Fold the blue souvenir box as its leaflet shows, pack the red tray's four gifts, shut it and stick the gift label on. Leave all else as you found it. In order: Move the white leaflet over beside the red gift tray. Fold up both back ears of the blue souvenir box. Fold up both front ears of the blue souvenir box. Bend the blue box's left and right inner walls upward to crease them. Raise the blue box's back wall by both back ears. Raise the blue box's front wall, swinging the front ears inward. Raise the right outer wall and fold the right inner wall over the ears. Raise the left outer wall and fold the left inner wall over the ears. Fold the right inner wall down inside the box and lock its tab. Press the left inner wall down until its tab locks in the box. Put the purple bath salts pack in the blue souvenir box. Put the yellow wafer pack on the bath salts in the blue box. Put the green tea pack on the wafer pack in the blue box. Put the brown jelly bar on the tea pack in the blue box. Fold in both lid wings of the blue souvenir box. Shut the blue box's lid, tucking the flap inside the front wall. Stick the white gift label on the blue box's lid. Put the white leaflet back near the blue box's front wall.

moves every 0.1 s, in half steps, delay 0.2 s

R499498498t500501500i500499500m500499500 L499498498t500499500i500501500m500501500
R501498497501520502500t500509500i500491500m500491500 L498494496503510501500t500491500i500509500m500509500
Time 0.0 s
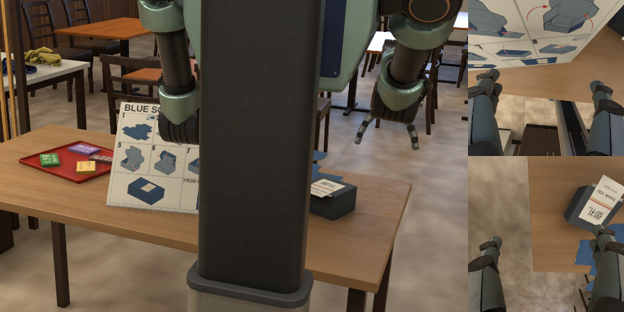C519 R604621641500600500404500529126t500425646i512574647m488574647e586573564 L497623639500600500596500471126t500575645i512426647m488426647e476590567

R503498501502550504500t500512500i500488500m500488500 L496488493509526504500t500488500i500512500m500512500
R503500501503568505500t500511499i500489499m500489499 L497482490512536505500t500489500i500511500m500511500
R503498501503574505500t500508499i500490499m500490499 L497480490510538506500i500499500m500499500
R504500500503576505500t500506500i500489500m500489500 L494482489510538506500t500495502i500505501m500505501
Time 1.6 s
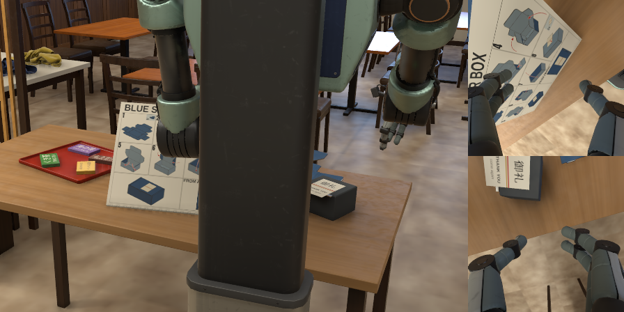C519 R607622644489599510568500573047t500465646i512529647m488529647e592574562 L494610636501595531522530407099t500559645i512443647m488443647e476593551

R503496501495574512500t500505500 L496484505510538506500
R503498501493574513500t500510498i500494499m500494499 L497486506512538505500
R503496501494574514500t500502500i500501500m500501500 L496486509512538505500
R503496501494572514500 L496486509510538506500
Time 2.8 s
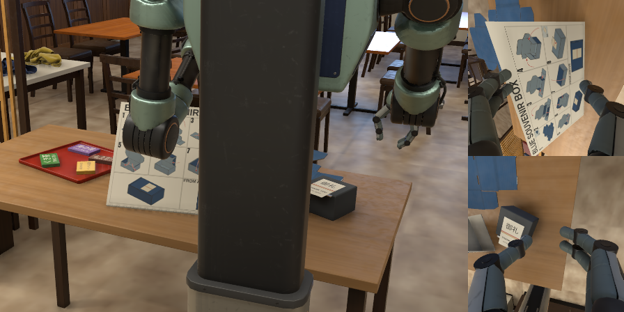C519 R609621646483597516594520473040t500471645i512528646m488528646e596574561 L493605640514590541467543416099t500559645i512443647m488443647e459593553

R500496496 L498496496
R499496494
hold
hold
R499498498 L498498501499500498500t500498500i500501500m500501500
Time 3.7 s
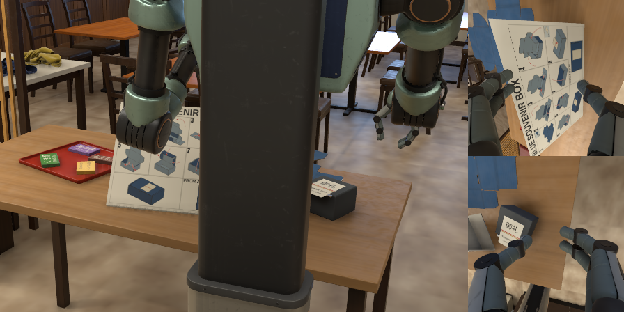C519 R609620645483597516594521473040t500471645i512528646m488528646e596575560 L490602646518593532470536412082t500549645i512450647m488450647e450589566

L458482571467492484500t500498500i500511500m500511500
L461488568468492485500t500496500i500505500m500505500
L465494563470494486500t500493500i500504500m500504500
L465500563470494486500t500499500i500504500m500504500
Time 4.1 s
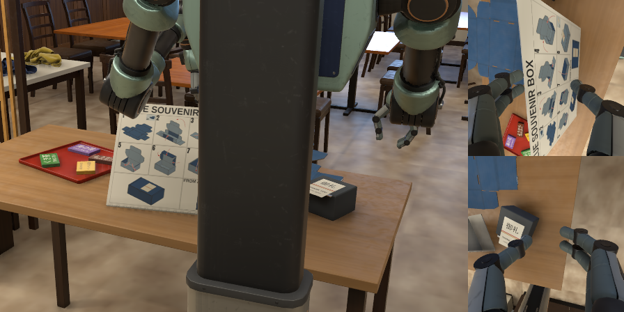C519 R608620646484597516594520473040t500471645i512528646m488528646e595575560 L480599664528596505479512403064t500543645i512462647m488462647e442576588

L469506557474494489500t500499500i500502500m500502500
L473506548477494491500t500495500i500503500m500503500
L475506543479496491500t500499500i500499500m500499500
L483504527486498494500t500495500i500503500m500503500
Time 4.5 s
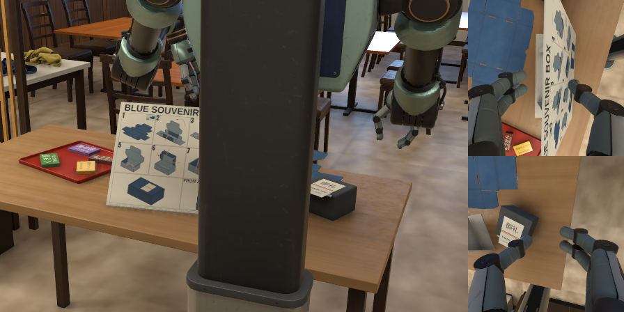C519 R608621646483597516594520473040t500471645i512528646m488528646e595575560 L474600675536593489483495402059t500540645i512464647m488464647e446565603

Lt500499500i500499500m500499500
hold
L502498495
Lt500498500i500502500m500502500
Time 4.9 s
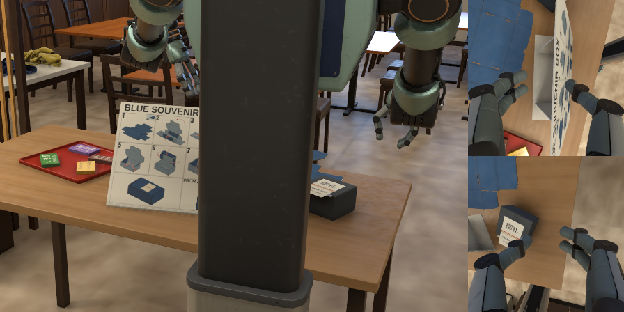C519 R608621646483597516594520473040t500471645i512528646m488528646e595575560 L472600679539591483483489402055t500537645i512465647m488465647e448559609

L501514488498498501500t500495500i500505500m500505500
L497536477494498501500
L496548471494500501500t500495500i500505500m500505500
L498546470494502501500t500495500i500505500m500505500
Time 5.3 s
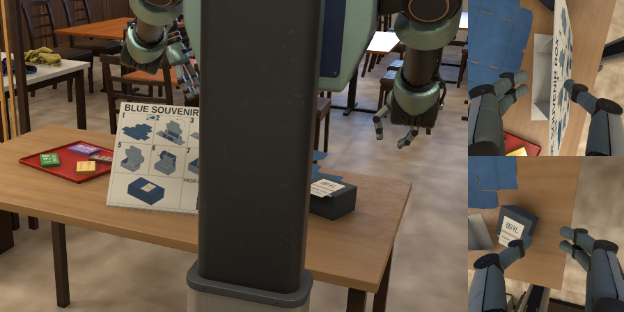C519 R608621646483597516594520473040t500471645i512528646m488528646e595575560 L472604676538591482484487402049t500534646i512468647m488468647e448561607

L498538474496500500500t500495500i500505500m500505500
L497532477496500500500t500495500i500505500m500505500
L498522483t500495500i500505500m500505500
L501512488t500495500i500505500m500505500
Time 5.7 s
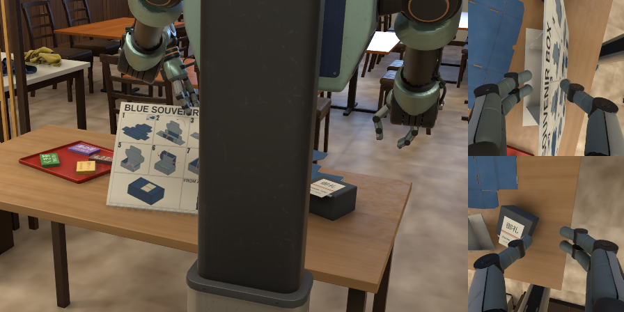C519 R608620645483597516594520473040t500471645i512528646m488528646e595575560 L471613671538590478484483403037t500528646i512473647m488473647e447565604

L501504493t500495500i500505500m500505500
Lt500495500i500505500m500505500
Lt500495500i500505500m500505500
Lt500495500i500505500m500505500
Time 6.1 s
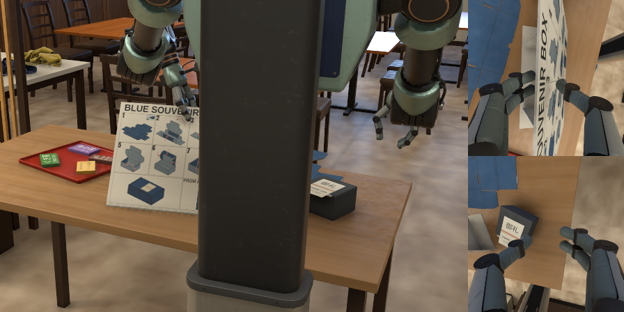C519 R608620646483597516594520473040t500471645i512528646m488528646e595575560 L471616670538590478483483403024t500521646i512480647m488480647e447566603

Lt500495500i500505500m500505500
Lt500495500i500505500m500505500
Lt500495500i500505500m500505500
Lt500495500i500505500m500505500
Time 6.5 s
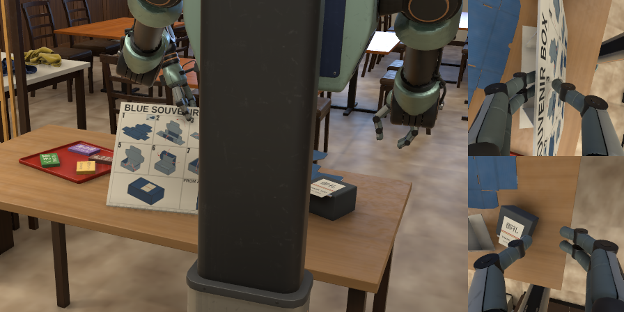C519 R608620646483597516594520473040t500471645i512528646m488528646e595575560 L471616670538590478484483403014t500516646i512485647m488485647e447566603

Lt500495500i500505500m500505500
Lt500495500i500503500m500505500
Lt500495500i500500499m500505500
Lt500495500m500505500
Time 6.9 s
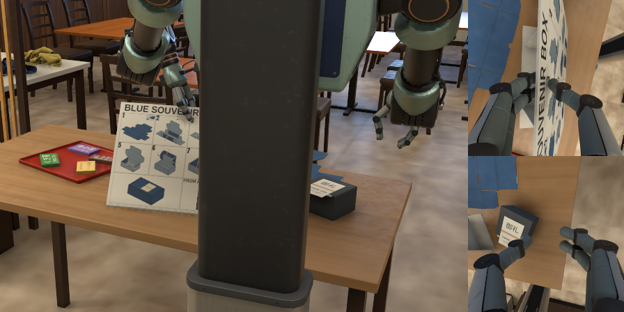C519 R608620646483597516594520473040t500471645i512528646m488528646e595575560 L471616670538590478484483403003t500510646i512489647m488491647e447566603

Lt500495498i500506498m500503498
Lt500490494i500512496m500508495
Lt500485491i500517494m500513493
Li500515494
Lt500485492
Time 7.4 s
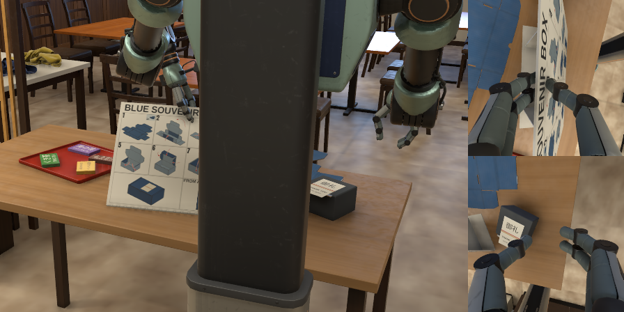C519 R608620645483597516594520473040t500471645i512528646m488528646e595575560 L471616670538590478484483403000t500507645i512490647m488493646e447566603

hold
hold
L502496495
L502496495
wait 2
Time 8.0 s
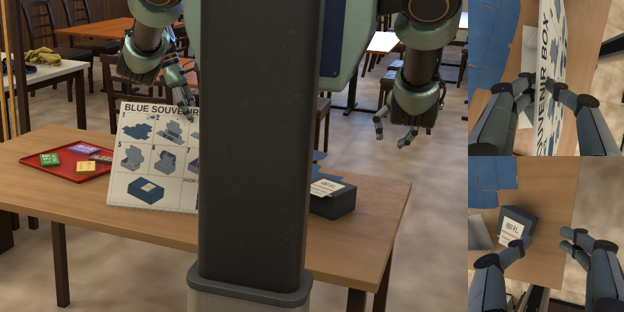C519 R608620646483597516594520473040t500471645i512528646m488528646e595575560 L471615670538590478484483403000t500507645i512490647m488493646e447566603

L498488483
L495482469503500501500
L494480463504500500500
L494478463504500500500
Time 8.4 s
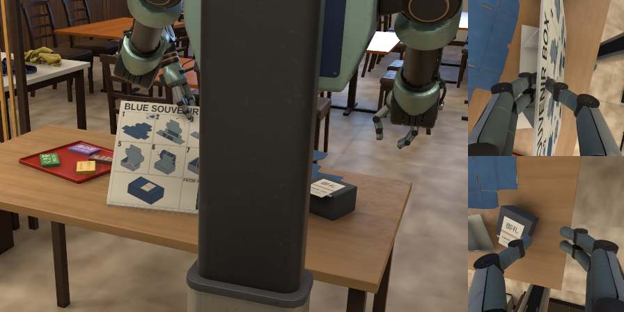C519 R609621646483597516594520473040t500471645i512528646m488528646e595575560 L470614667538590478484483403000t500507645i512491646m488493646e444568600

L495480464504500500500
L496480466504500500500
L498480465505500497500
L497480463505500497500
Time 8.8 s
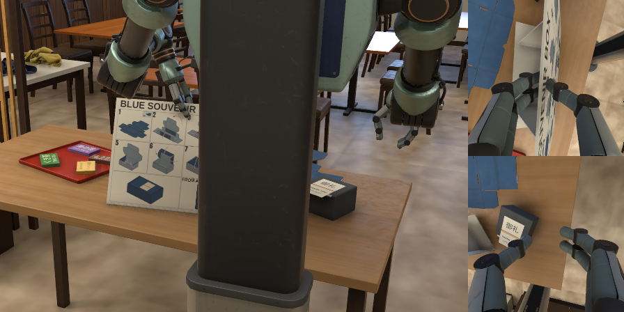C519 R608620645483597516594520473040t500471645i512528646m488528646e595575560 L469610660538591482484487402000t500507645i512491646m488493646e437571592

L495480464504500500500
L495478464504500500500
L497472468504500498500
L498468474504500498500
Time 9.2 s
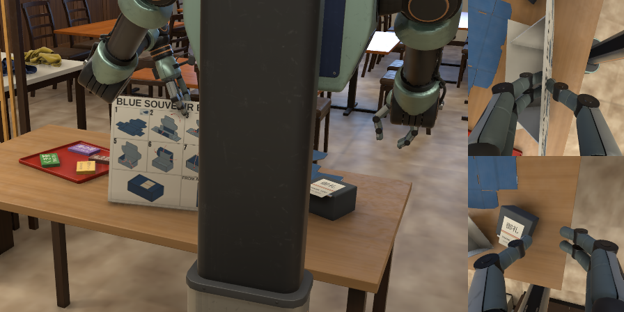C519 R608620646483597516594520473040t500471645i512528646m488528646e595575560 L468607653538591485484491402000t500507645i512492646m488493646e428571585

L499462480
L500458487502500499500
L501454493504500498500
L500454496i500511495
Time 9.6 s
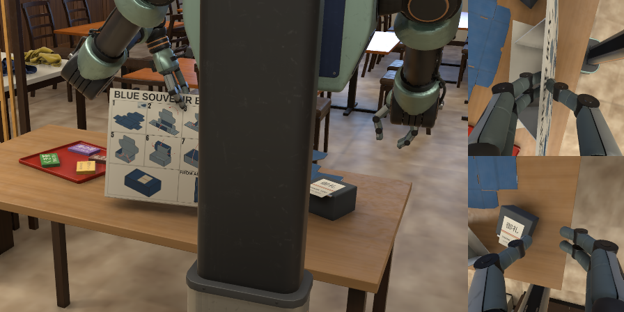C519 R608620645483597516594520473040t500471645i512528646m488528646e596575560 L467599649539591487484493402000t500507645i512492646m488493646e421567583

L500468496
hold
hold
L501496497
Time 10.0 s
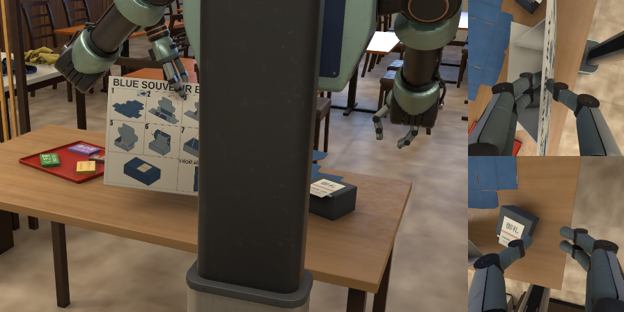C519 R608620646483597516594520473040t500471645i512528646m488528646e596575560 L467593649540591488484494401000t500507645i512492646m488493646e418564584

hold
hold
B500501499
B502506498
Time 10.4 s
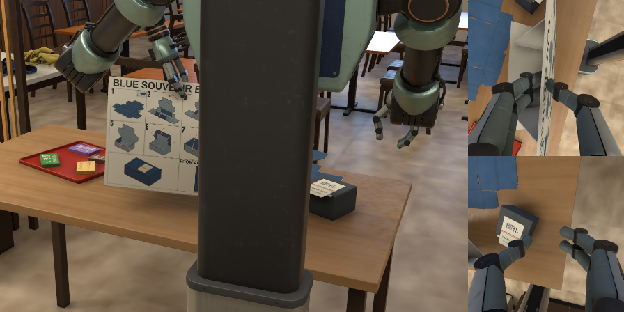C519 R608620646483597516594520473040t500471645i512528646m488528646e595575560 L467593649540591488484494401000t500507645i512492646m488493646e419564584

B503512496
B505519494
B507526491
B509532489
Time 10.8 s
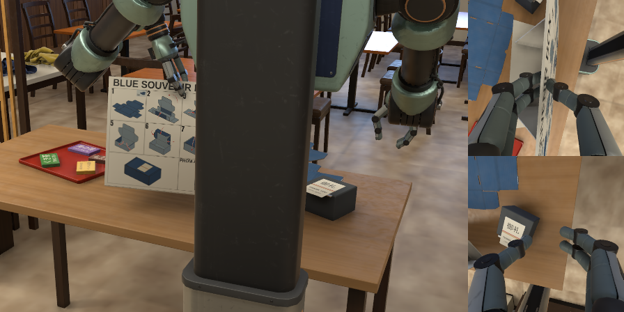C519 R607621647483597516594521472040t500471645i512528646m488528646e592575562 L466593651539591488483495402000t500507645i512492646m488493646e415565588

B510538487
B511542486
B513547484
B515552482
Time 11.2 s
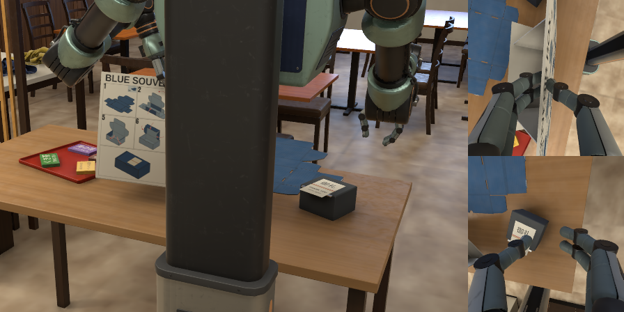C519 R597621653484597517593520469040t500471645i512528646m488528646e580575568 L456593663539591486479494402000t500507645i512492646m488493646e405565600

B516556481
B517559480
B518563478
B518564478
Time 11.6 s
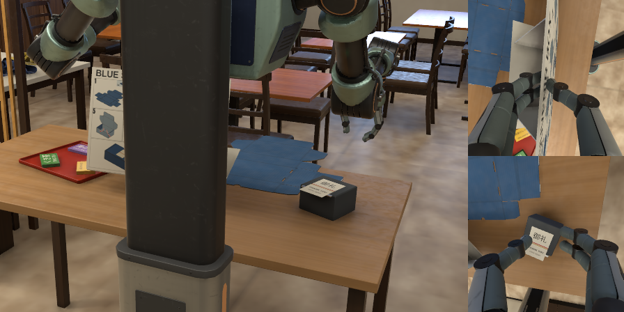C519 R584621661485597518591521463040t500471645i512528646m488528646e562575578 L444593680538591484473494404000t500507645i512492646m488493646e389565621

B519566477
B520570476
B519569476
B519570476
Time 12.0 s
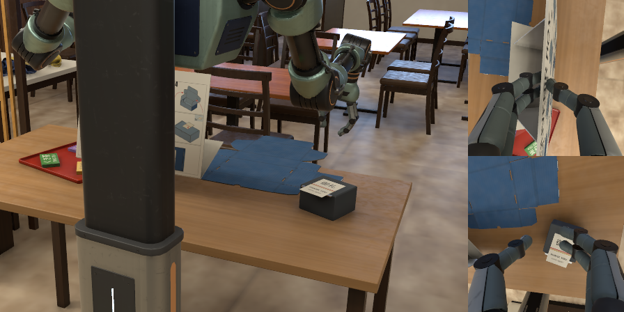C519 R569620673486597519588520457040t500471645i512528646m488528646e542575592 L431593701537591482467494406000t500507645i512492646m488493646e372565646

B520570476
B520568477
B519566477
Li500510496m500513494 B518564478
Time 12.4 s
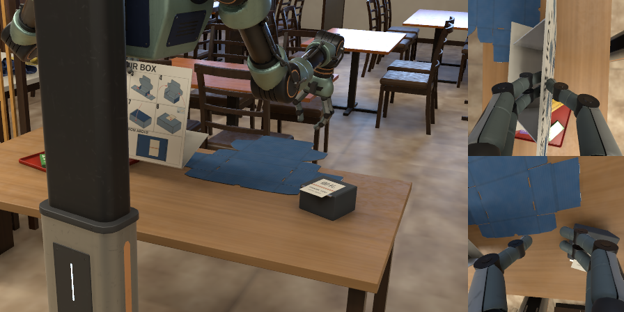C519 R554620687488597519585520451040t500471645i512528646m488528646e521575608 L418593725536591479460494409000t500507645i512492646m488493646e355565674

B517561479
B517559480
B515553481
B514550483
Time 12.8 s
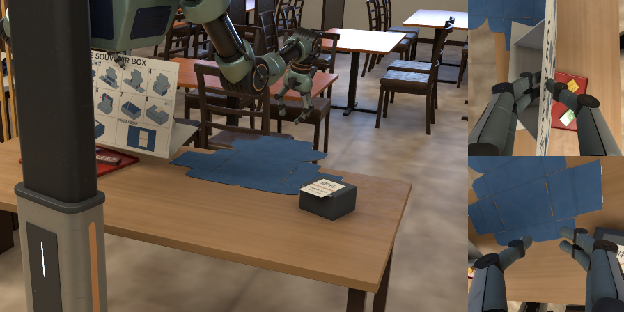C519 R542620700489597520581520445040t500471645i512528646m488528646e504575623 L409593747534591476454494411000t500507645i512492646m488493646e343565700

B512544485
B511539487
B510535488
B507528490
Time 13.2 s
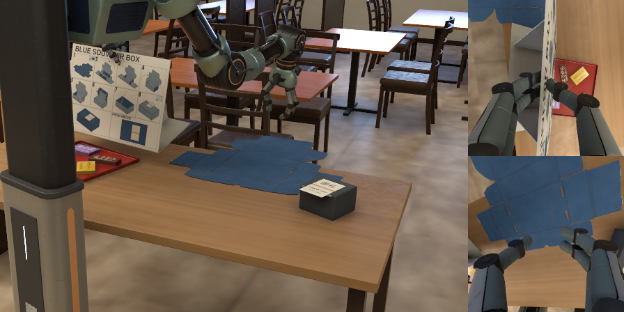C519 R534620710490597521579520442040t500471645i512528646m488528646e492575635 L403594763533591475450494414000t500507645i512492646m488493646e335565720

B506523492
B504516494
B503510496
hold
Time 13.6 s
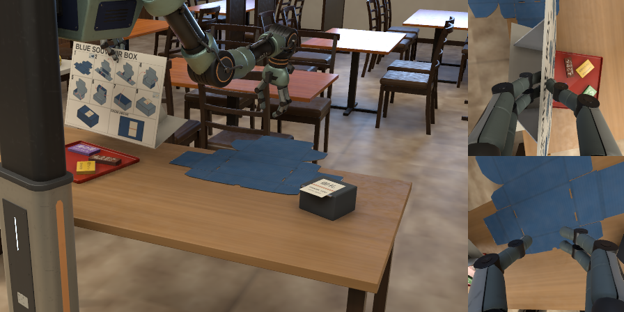C519 R530620715491597521577520440040t500471645i512528646m488528646e486575641 L400594772532591474448494415000t500507645i512492646m488493646e331565730

hold
hold
hold
hold
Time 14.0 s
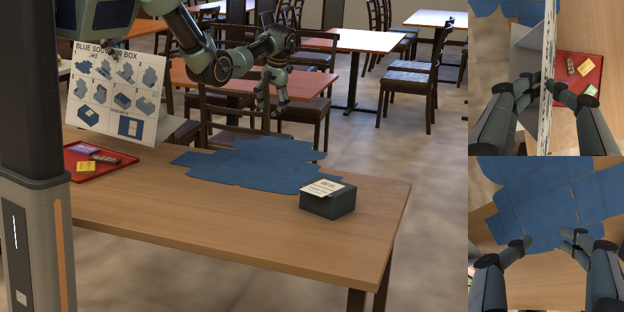C519 R530621715491597521577520439040t500471645i512528646m488528646e485575641 L401593772532591474447494415000t500507645i512492646m488493646e331565731

R497498499 L493498504
L475500522500498500500
L456502541
L445502549502496499500
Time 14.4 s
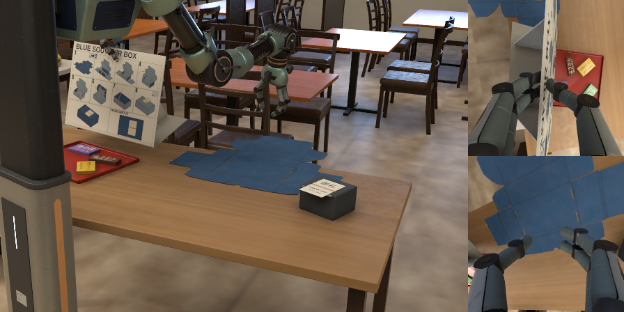C519 R530621715491597521577520439040t500471645i512528646m488528646e485575642 L398594775532591474448494415000t500507645i512492646m488493646e330563731

L443502550
L443502550501496502500
L445502551501496502500
L445504554503496501500
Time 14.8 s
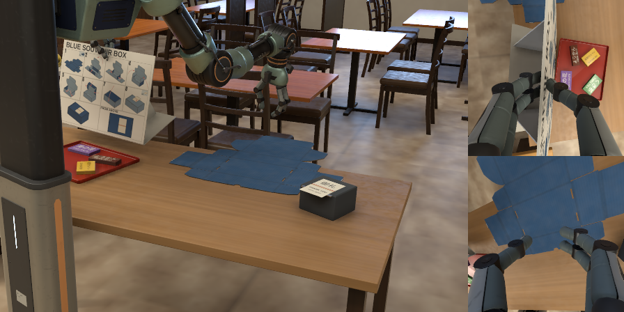C519 R530620715491597521577520439040t500471645i512528646m488528646e485575642 L386595787533591475450494414000t500507645i512491646m488493646e326557734

L447504550
L453508540500496500500
L466514529
L482524514
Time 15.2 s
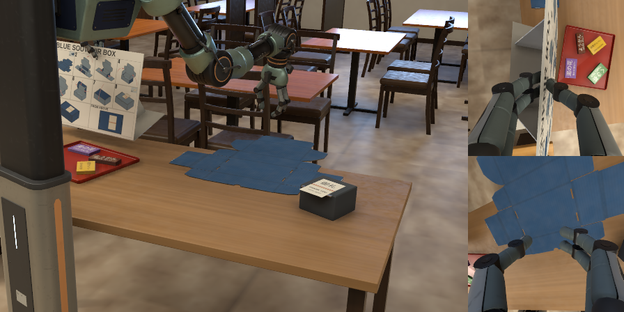C519 R530621715491597521577520439040t500471645i512528646m488528646e485575641 L375597798534591476452495412000t500507645i512492646m488493646e328554738

L496530500
L500532496503500501500
L500526496
L502520499
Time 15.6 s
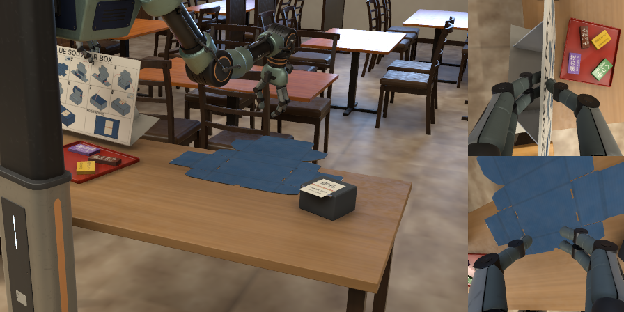C519 R530621715491597521577520439040t500471645i512528646m488528646e485575641 L373604801534591476453495412000t500507645i512491646m488493646e330556738

L504514503
L511510512502500499500
L516506521
L516506526504500500500
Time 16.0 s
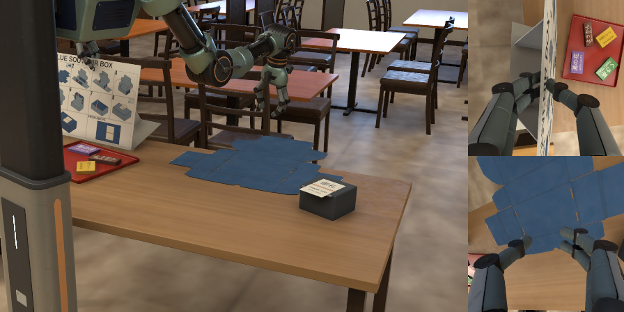C519 R530620715491597521577520439040t500471645i512528646m488528646e485575641 L374609803534591477453496412000t500507645i512491646m488493646e334557738

L516508526504500500500
L515510524504500498500
L514512522504500498500
L514512522506500499500
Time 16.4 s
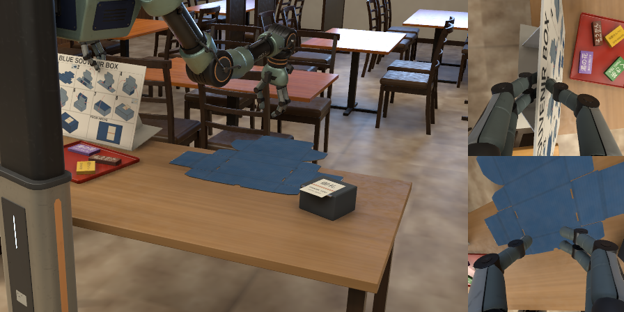C519 R530621715491597521577520439040t500471645i512528646m488528646e485575641 L378611810536591479453498412000t500507645i512490647m488493646e342556743

L514514522508500498500t500485492i500513495
L511512517
L508510511504500498500
L506510511504500498500i500515493
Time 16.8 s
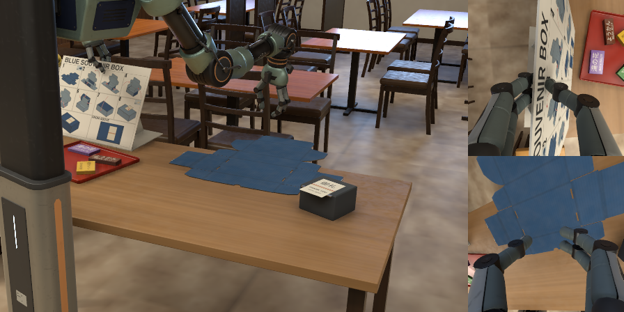C519 R530621715491597521577520439040t500471645i512528646m488528646e485575641 L380614814537591482453501412000t500506644i512489647m488493646e349553746

L505508509504500500500
hold
L501498497
hold
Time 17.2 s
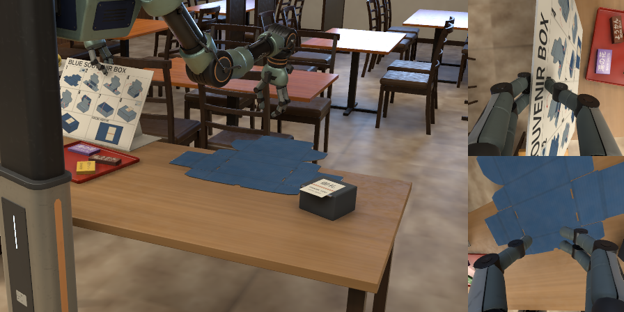C519 R530621715491597521577520439040t500471645i512528646m488528646e485575641 L381616817537591483453503412000t500506644i512489648m488493646e353551748

hold
L501500497t500489495i500512495m500510496
Lt500496499i500504499m500503499
Lt500501500i500499500m500499500
Lt500502500i500498500m500498500
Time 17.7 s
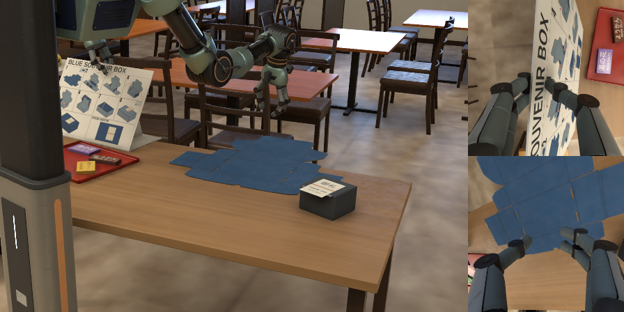C519 R530621715491597521577520439040t500471645i512528646m488528646e485575641 L381616817537591484453503412000t500506644i512488648m488493646e353551748

Lt500504500i500497500m500497500
Lt500504500i500497499m500496499
Lt500514501i500490499m500488500
Lt500525500i500483499m500481500
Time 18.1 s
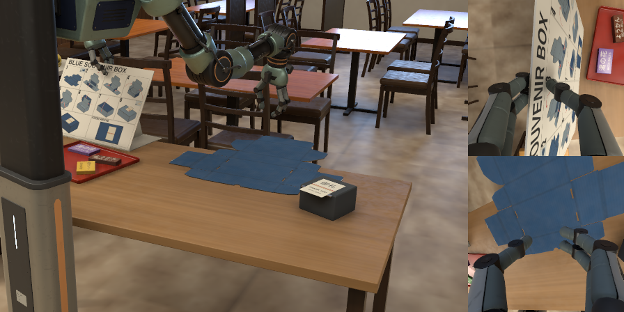C519 R530621715491597521577520439040t500471645i512528646m488528646e485575642 L381616817537591484453504412006t500510644i512485648m488489647e353551748

Lt500526499i500486499m500483500
Lt500512500m500489500
Lt500502501
Lt500497501i500499500
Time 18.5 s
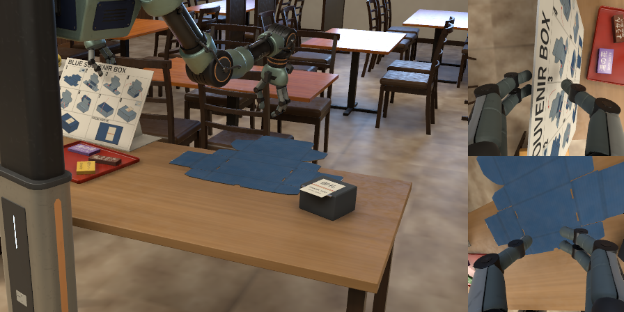C519 R530620715491597521577520439040t500471645i512528646m488528646e485575641 L382616817537591484453504412048t500535645i512470647m488471647e353551748

hold
hold
hold
L502492495
L504486498502500499500
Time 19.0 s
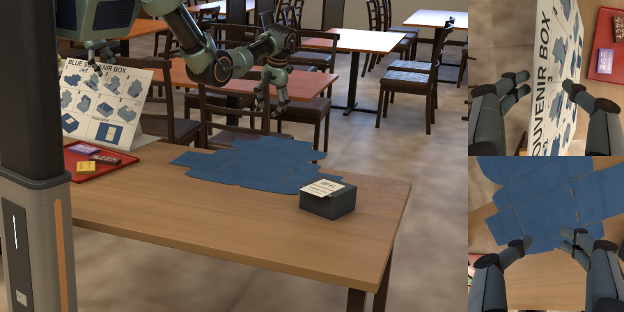C519 R530621715491597521577520439040t500471645i512528646m488528646e485575641 L381616817537591484453504412046t500532646i512469646m488470647e353551748

L504476503505500497500
L505468504507500496500
L505462506507500496500
L506456508509500495500
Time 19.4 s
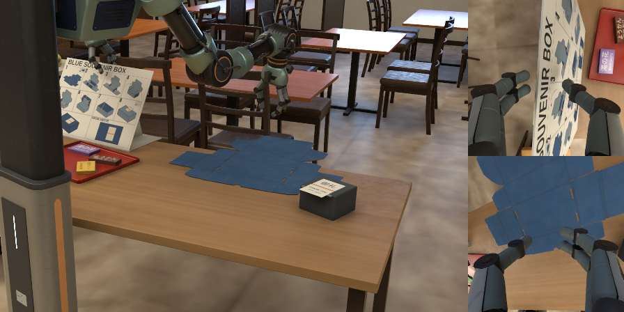C519 R530621715491597521577520439040t500471645i512528646m488528646e485575641 L383611819539591487453508412046t500532646i512469646m488469647e351552747

L508454507510500493500
L511454499508500494500
L517456476507500496500
L527464448
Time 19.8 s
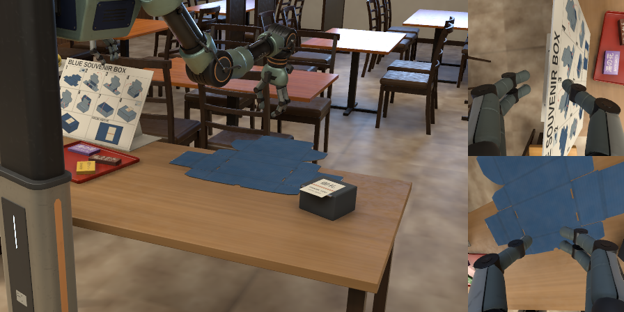C519 R530621715491597521577520439040t500471645i512528646m488528646e485575641 L384603821542590492453514413046t500532646i512469646m488469647e347552746

L545480427500498500500
L566492418497494499500
L575498420492482502500
L580500420488468506500
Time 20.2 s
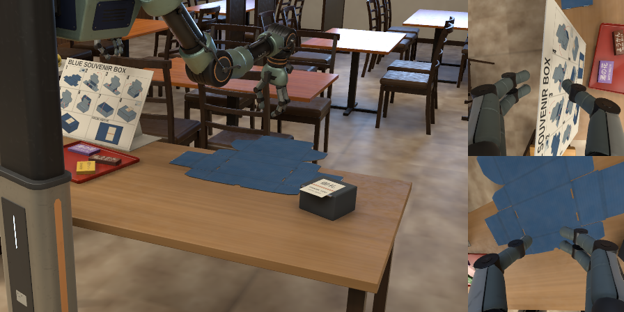C519 R529620715491597521577520439040t500471645i512528646m488528646e485575641 L393599807542590494455515412046t500532646i512469646m488469647e338560738

L579502422486458507500
L580504420484452508500
L580508424482450509500
L585514433482450509500
